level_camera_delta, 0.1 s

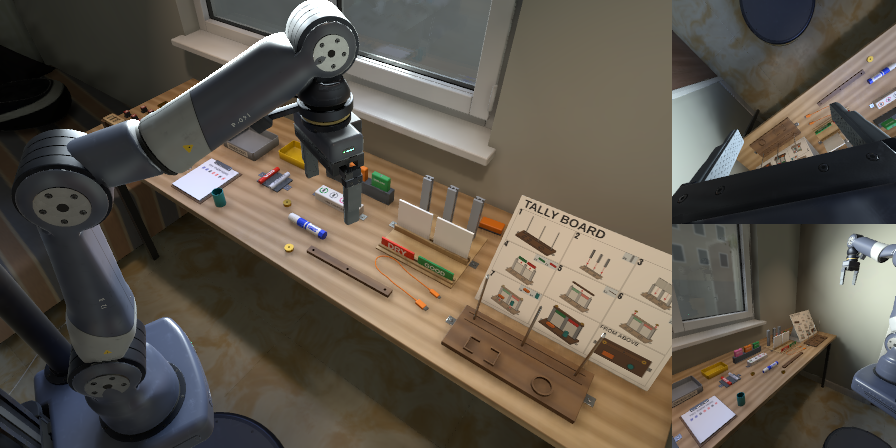R -23 435 504, 0 100 0, -49 0 87, 110. Base. Camera 1792, -3 71 71, 100 4 0

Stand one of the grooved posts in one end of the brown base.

R500500501 B556488534
